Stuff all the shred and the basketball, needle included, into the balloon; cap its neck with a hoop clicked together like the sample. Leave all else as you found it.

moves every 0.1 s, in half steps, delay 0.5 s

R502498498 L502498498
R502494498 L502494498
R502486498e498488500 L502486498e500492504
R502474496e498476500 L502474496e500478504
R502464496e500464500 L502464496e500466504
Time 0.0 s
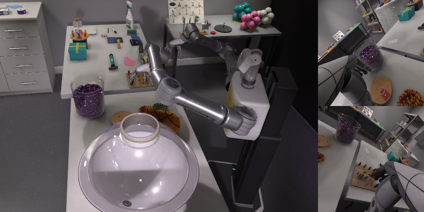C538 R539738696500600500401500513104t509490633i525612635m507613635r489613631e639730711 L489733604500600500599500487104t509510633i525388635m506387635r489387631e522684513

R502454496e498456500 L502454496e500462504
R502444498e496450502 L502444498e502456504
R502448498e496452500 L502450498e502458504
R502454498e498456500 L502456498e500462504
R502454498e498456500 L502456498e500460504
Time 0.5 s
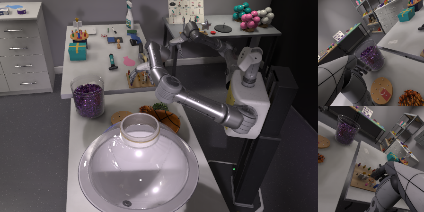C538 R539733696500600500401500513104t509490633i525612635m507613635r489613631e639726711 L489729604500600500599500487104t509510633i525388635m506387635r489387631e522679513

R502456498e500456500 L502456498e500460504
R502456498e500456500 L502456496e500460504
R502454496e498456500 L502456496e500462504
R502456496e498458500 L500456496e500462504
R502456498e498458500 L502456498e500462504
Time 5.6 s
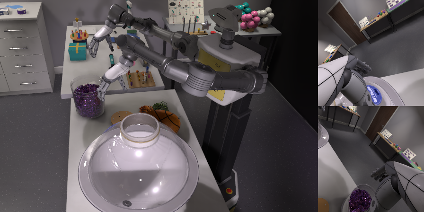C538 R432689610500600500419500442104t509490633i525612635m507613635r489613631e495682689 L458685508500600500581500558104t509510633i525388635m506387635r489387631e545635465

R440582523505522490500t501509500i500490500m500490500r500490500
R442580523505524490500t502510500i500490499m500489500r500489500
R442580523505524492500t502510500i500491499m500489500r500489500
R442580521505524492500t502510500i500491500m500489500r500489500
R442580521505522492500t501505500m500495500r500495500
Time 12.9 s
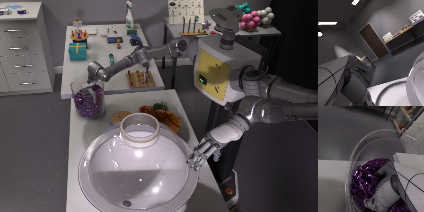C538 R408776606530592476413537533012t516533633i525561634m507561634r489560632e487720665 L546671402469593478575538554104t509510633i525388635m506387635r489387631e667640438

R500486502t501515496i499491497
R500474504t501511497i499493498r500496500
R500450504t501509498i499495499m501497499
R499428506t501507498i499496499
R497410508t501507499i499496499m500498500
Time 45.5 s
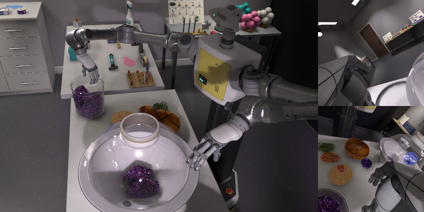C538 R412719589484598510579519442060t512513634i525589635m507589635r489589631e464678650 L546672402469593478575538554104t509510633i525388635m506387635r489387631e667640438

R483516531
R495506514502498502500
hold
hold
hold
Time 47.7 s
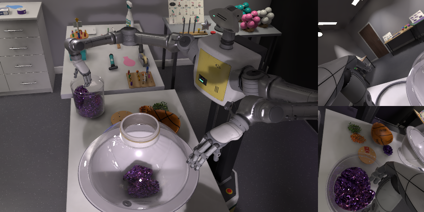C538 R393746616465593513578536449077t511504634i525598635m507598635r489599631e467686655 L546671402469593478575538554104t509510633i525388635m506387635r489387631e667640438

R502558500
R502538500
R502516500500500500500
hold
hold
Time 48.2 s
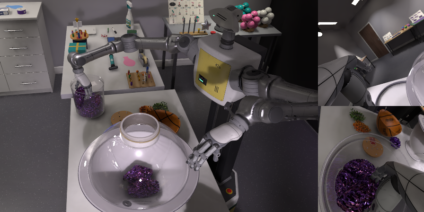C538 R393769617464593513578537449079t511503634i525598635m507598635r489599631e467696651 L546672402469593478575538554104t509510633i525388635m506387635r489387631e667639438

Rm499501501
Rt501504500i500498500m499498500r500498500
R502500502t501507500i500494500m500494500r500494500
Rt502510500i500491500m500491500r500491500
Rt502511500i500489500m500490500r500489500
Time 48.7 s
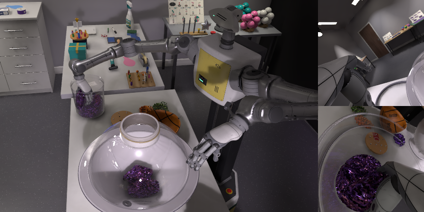C538 R393776616464593512578537449079t511503634i525598635m507598635r489599631e467699649 L546671402469593478575538554104t509510633i525388635m506387635r489387631e667639438

Rt502512500i500489500m500489500r500489500
Rt502512500i500489500m500489500r500489500
Rt502510500i500488500m500488500r500488500
Rt501509500i500488500m500489500r500488500
Rt501509500i500488500m500489500r500488500
Rt502509500i500488500m500489500r500488500
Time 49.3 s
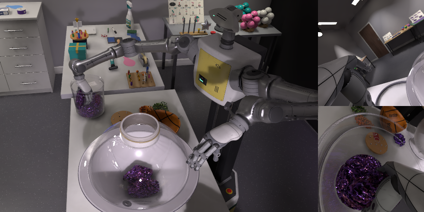C538 R393776616464593513578537449060t512512634i525588635m506589635r489589631e467699649 L546672402469593478575538554104t509510633i525388635m506387635r489387631e667639438

Rt502510500i500494500m500495500r500495500
Rt501508500i500493499m500495500r500494500
Rt500505499m500498499r500493500
Rt501513496i499489497m500494498r500490499
Rt502521494i498486496m500492498
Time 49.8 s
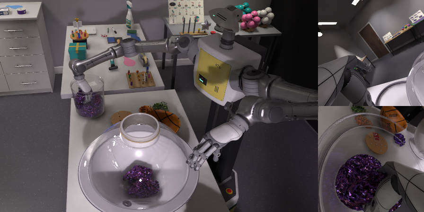C538 R393776616464593513578537449032t514523634i525572636m506571635r489573632e467699649 L546671402470593478575538554104t509510633i525388635m506387635r489387631e667639438

Rt502522494i498486496m500493498
Rt501518495
R500498502t501515496i499490497m500496499r500495500
Rt501515495
Rt501515495i498489496m500497499r500494499
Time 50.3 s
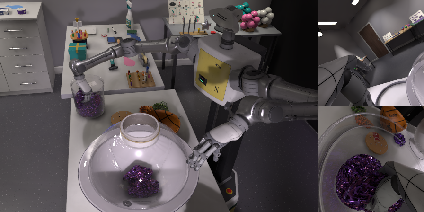C538 R393776616464593513578537449017t515530633i525564635m506564634r489563632e467699649 L546671402469593478575538554104t509510633i525388635m506387635r489387631e667639438

R500498502t501513496i498491497m500497499r500495499
Rt500510498i499492498m500498500
Rt500507498i500494498r500496499
Rt500505499i500495499r500496499
R500498502t500505499m500499500r500496499
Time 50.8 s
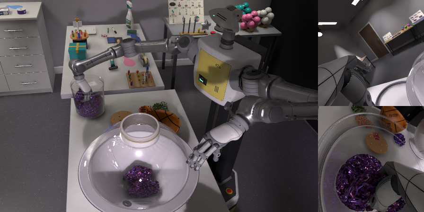C538 R392776617464593513578537449005t516537633i525559635m506558634r489560633e467699649 L546671402469593478575538554104t509510633i525388635m506387635r489387631e667639438

Rt500504500i499496500m500500501
R500500502t500503500i499497500r500497499
Ri499497499r500497499
R500498502i499496499m500499500r500496499
hold
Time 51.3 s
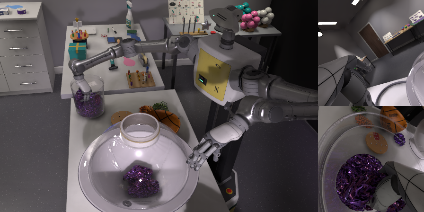C538 R392776617464593513578537449008t516534634i525559635m507557634r489556632e467699649 L546671402469593478575538554104t509510633i525388635m506387635r489387631e667639438

R502494500
Ri500496499
R502494500
R502494502t501505499
R502492502
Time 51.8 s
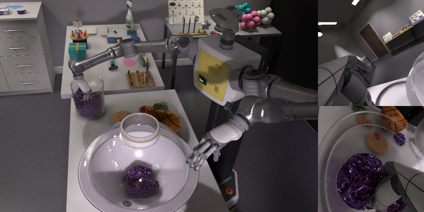C538 R391776617464593513578537449010t515532635i525559636m507557635r489554632e467699648 L546671402469593478575538554104t509510633i525388635m506387635r489387631e667639438

R504484500
R506472501
R506448501
R508426501
R510408501
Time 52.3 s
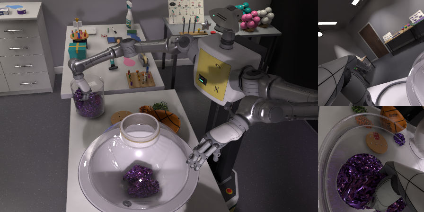C538 R391775617464593513578537449010t515531635i526559636m507557635r489554632e467699648 L546671402470593478575538554104t509510633i525388635m506387635r489387631e667639438

R510402501
R510398499e499446516
R510398499
R510398501
R510398501
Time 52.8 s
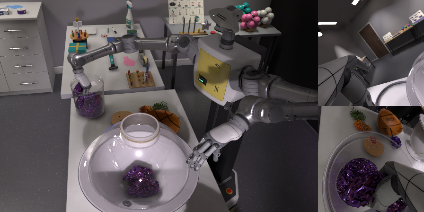C538 R393760617464592513577537449010t515531635i526559636m507557635r489554632e468692654 L546671402470593478575538554104t509510633i525388635m506387635r489387631e667639438

R508402501
R508410501
R508434501
R506458501
R502480500
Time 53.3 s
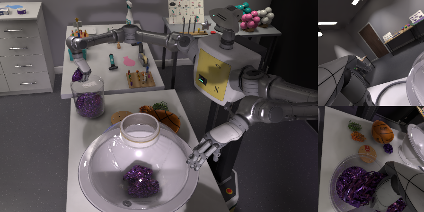C538 R395734617464592513577537449010t515531635i526559636m507557635r489554632e468678659 L546672402470593478575538554104t509510633i525388635m506387635r489387631e667640438

hold
R502498502
hold
hold
R504498500
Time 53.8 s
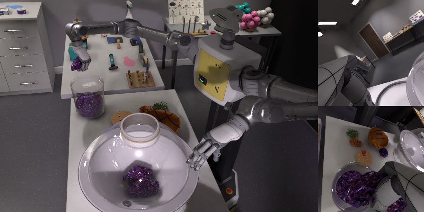C538 R396719617464593512578537449010t515531635i526559636m507557635r489554632e468672659 L546671402469593478575538554104t509510633i525388635m506387635r489387631e667640438

R514486481500506500500
R533468447498518498500
R549452422496524496500
R554446414496528496500e493484487
R554446414496528496500e493482485
R554448414494528495500
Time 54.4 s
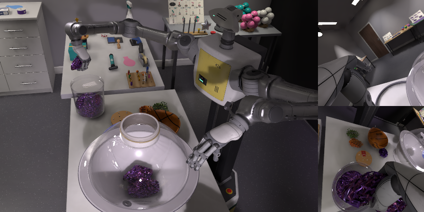C538 R396719617464593513577537448010t515531635i526559636m507557635r489554632e468672659 L546671402469593478575538554104t509510633i525388635m506387635r489387631e667640438

R554450414495528494500
R552448414495528494500
R552448414494528495500
R554448414494528495500
R554448414494528495500
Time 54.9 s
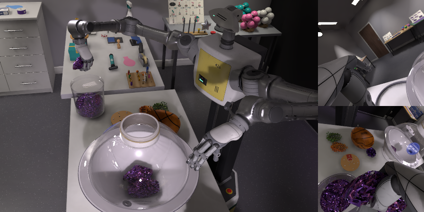C538 R408707596470594518565534431010t515531635i526559636m507557635r489554632e467668657 L546671402470593478575538554104t509510633i525388635m506387635r489387631e667639438

R554448414494528495500
R551448416494526495500
R551448418496526496500e483482446
R551450418496528496500e485476444
R551450416494528495500
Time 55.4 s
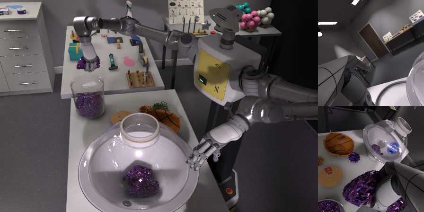C538 R422694574480596521546529416010t515531635i526559636m507557635r489554632e463666649 L546672402470593478575538554104t509510633i525388635m506387635r489387631e667639438

R553450416494528495500
R553452416496528496500
R554458414496528496500
R556460412496528498500
R556464414496528498500
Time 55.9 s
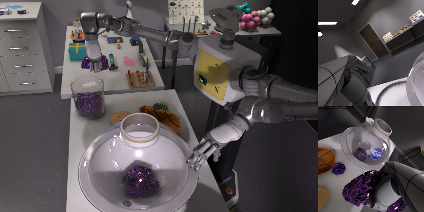C538 R435681551489597523524525406010t515531635i526559636m507557635r489554632e459660635 L546672402470593478575538554104t509510633i525388635m506387635r489387631e667640438

R558466413496530498500
R558472413498530498500
R558474413498530498500
R560478413500530498500
R560482413500528500500
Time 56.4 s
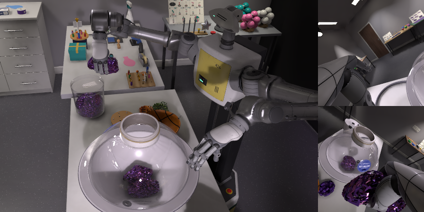C538 R449669528498598522500522402010t515531635i526559636m507557635r489554632e457654616 L546672402470593478575538554104t509510633i525388635m506387635r489387631e667640438

R560486411500528500500
R560490411500530500500
R560492413500530500500e538472407
R560494413500530500500e544472407
R560494413500528500500e552474404
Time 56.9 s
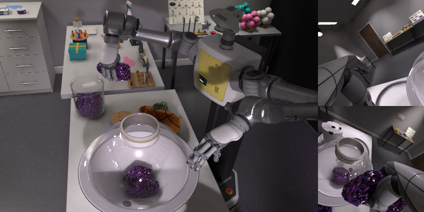C538 R465663503506597522474523406010t515531635i526559636m507557635r489554632e460647593 L546672402470593478575538554104t509510633i525388635m506387635r489387631e667640438

R560496413502528500500
R557506417502528500500
R553524422500526500500
R541550439500520500500
R525572464500514500500
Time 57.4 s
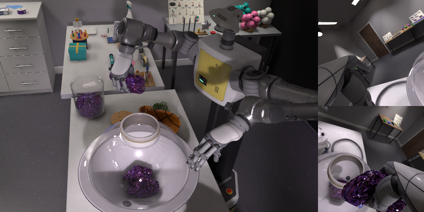C538 R480661479513597521450524417010t515531635i526559636m507557635r489554632e471639568 L546672402470593478575538554104t509510633i525388635m506387635r489387631e667639438

R511586485
R504592498498502500500e484552501
R500592504
R499592506
R502592504
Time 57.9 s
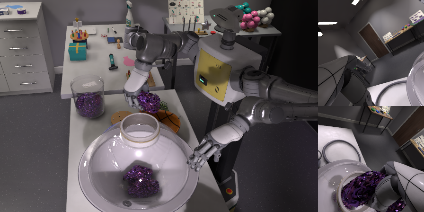C538 R494667458518596520433527430010t515531635i526559636m507557635r489554632e482641550 L546672401469593478575538554104t509510633i525388635m506387635r489387631e667639438

R502592502
R502588504
R500580504
R502564504
R502542504e500524498
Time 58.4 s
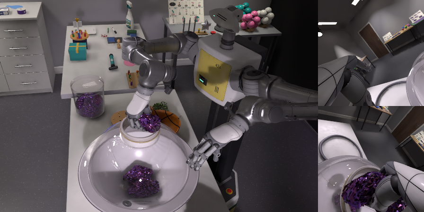C538 R494692457518596519432526432010t515531635i526559636m507557635r489554632e478655550 L546672402469593478575538554104t509510633i525388635m506387635r489387631e667639438

R502522504e500510500
hold
hold
hold
hold
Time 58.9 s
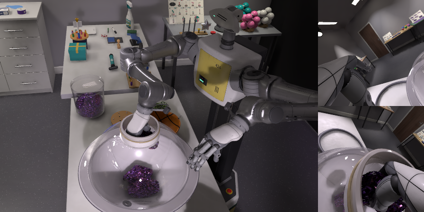C538 R495713457518596519432526432010t515532635i526559636m507557635r489554632e476667551 L546672402469593478575538554104t509510633i525388635m506387635r489387631e667639438

R500498504
R499498506
hold
R499498506
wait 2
Rt501504499i499498499m500501500
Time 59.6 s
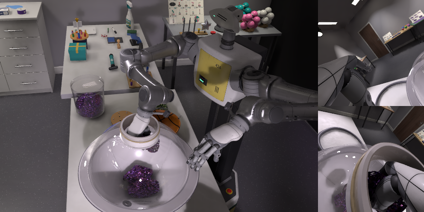C538 R494714457518596519432526432010t515532635i526559636m507557635r489553632e476667551 L546672402469593478575538554104t509510633i525388635m506387635r489387631e667639438

Rt499496500i500508501m500511502r500510502
Rt497481501i500522502m500524503r500532503
Rt495472499i501539499m500535501r500543500
Rt496474498i499533497m500534498r500534497
Rt497481497i498527495
Rt499493499i499509499r500508498
